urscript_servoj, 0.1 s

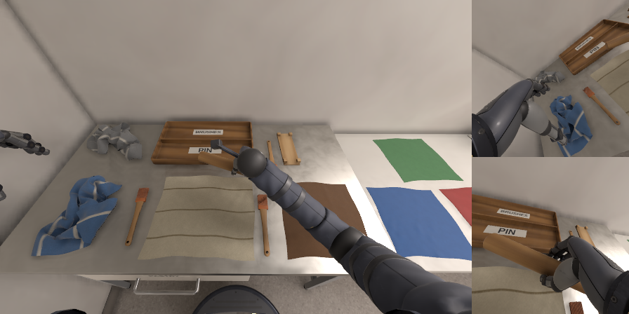R joints 33 11 -48 107 1 -91 78, 542 -2 955, 13 31 -94, 93 -37 1, 35, tips 15 20 124, 20 70 125, 4 69 125, -12 68 122, -28 87 110. L joints -30 68 66 127 82 -93 16, 362 453 1168, 0 0 -100, -100 0 0, 96, tips 15 12 123, 21 -106 124, 4 -106 125, -13 -107 122, -28 -104 102. Torso joints 769. Base. Head 0 49. Camera 129 0 1478, 66 0 -75, 0 -100 0
servoj([0.5728, 0.1924, -0.8442, 1.8625, 0.0258, -1.5914, 1.3615]) # right
rq_move(163) # right
set_thumb([0.015, 0.020, 0.124]) # right
set_index([0.020, 0.070, 0.125]) # right
set_middle([0.004, 0.069, 0.125]) # right
set_ring([-0.012, 0.068, 0.122]) # right
set_little([-0.028, 0.087, 0.110]) # right
servoj([-0.5292, 1.1833, 1.1507, 2.2190, 1.4243, -1.6185, 0.2875]) # left
rq_move(0) # left
set_thumb([0.015, 0.012, 0.123]) # left
set_index([0.021, -0.106, 0.124]) # left
set_middle([0.004, -0.106, 0.125]) # left
set_ring([-0.013, -0.107, 0.122]) # left
set_little([-0.028, -0.104, 0.102]) # left
set_torso([0.769])
set_base([0.000, 0.000, 0.0000])
set_head([0.0003, 0.8485])

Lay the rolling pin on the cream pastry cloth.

servoj([0.5718, 0.1662, -0.8832, 1.8751, 0.0649, -1.5641, 1.3106]) # right
rq_move(203) # right
set_thumb([0.016, 0.050, 0.115]) # right
set_index([0.020, 0.053, 0.120]) # right
set_middle([0.004, 0.060, 0.122]) # right
set_ring([-0.012, 0.065, 0.121]) # right
servoj([-0.5292, 1.1818, 1.1516, 2.2196, 1.4243, -1.6190, 0.2867]) # left
set_base([0.000, 0.000, 0.0001])
